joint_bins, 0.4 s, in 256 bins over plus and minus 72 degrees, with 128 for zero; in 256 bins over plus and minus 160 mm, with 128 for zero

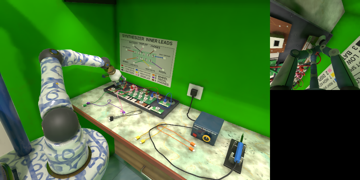R joints -79 64 -66 86 68 31 -9, 616 376 930, 63 11 -77, 77 9 64, 3, tips 0 -4 141, 11 1 145, -13 2 145. Torso joints 523. Base. Camera -34 -445 1427, 61 63 -47, 73 -68 3

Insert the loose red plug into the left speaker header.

129 129 129 128 129 127 128 0 128 128 128 128 128 128 128 128 128 128 128 128 128
